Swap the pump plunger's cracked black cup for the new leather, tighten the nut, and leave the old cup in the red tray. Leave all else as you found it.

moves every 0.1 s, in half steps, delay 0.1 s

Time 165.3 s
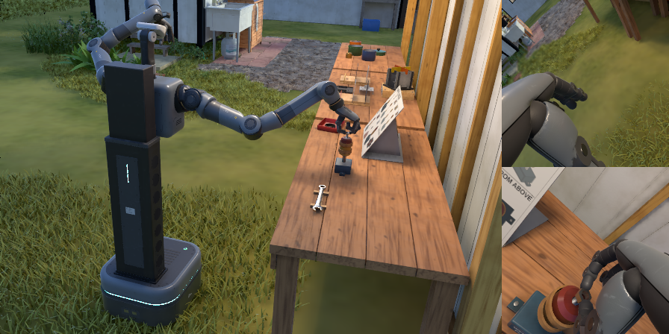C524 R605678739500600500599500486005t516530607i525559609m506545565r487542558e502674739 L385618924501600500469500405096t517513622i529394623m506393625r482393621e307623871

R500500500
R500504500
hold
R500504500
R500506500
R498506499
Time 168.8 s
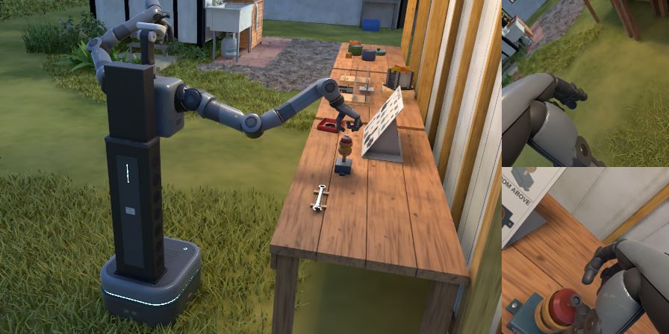C524 R605674739500600500599500486014t517525608i526568609m506543574r487540566e503672739 L385618924501600500469500405096t517513622i529394623m506393625r482393621e307623871

R500488500
R500496500
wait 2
Rt500499500i500501501m500500501
Rt500495506i500507509m500501509
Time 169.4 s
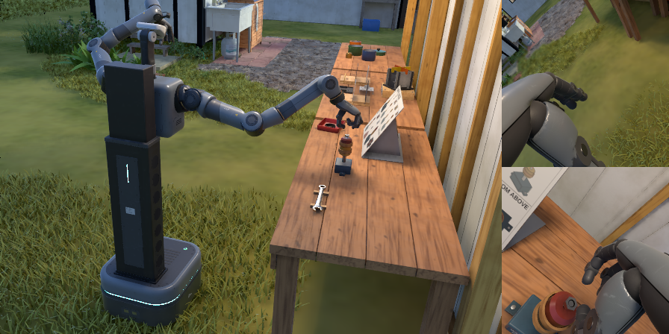C524 R605672739500600500599500486014t517525608i526568609m506543574r487540566e504670740 L385618924501600500469500405096t517513622i529394623m506393625r482393621e307623871

Rt500484513i501520515m500508527
Rt500472515i503532513m500534545
Rt500469508i503529505m500557539
Rt500478501i501515500m500548523
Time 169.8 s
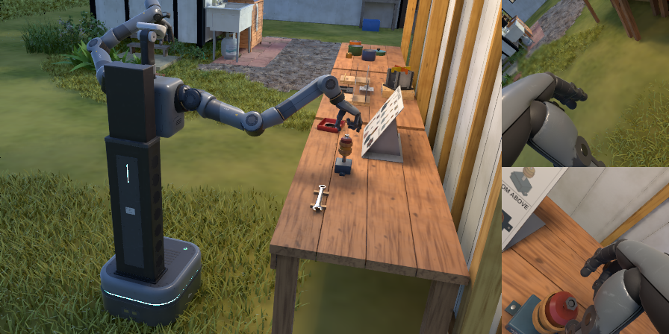C524 R605672739500600500599500486057t517504623i528595625m506560613r487540566e504670740 L385618924501600500469500405096t517513622i529394623m506393625r482393621e307623871

Ri501507498m500531504
Rt500495499i500503499m500515500
hold
Rt500506501i500496501m500498500
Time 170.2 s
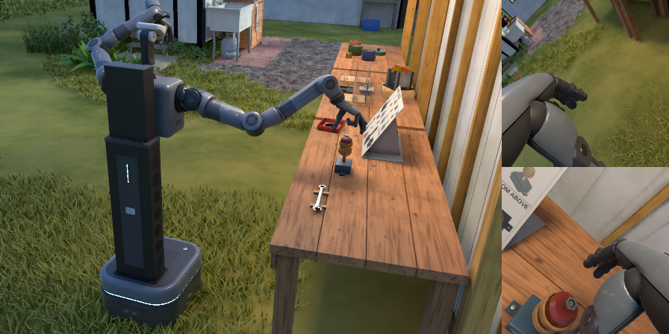C524 R605672739500600500599500486096t516487622i529606623m506606625r487540566e504670740 L385618924501600500469500405096t517513622i529394623m506393625r482393621e307623871

R500502500t500515502i499487502m500489500
R499504502t500512502i498483502m500489500
R499506502t500512501i499486501m500488500
R499506502t500511500i499489500m500488500
